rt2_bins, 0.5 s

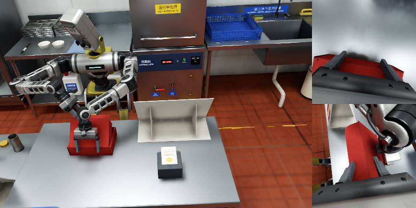R 451 -45 982, 26 56 -79, 96 -7 26, 55. L 591 -7 860, 33 -3 -94, -9 -100 0, 100. Base. Camera 1526 370 1867, -79 0 -61, 3 100 -5

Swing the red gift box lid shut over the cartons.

0 135 127 93 128 128 126 128 128 128 128 128 128 128 22 128 128 128
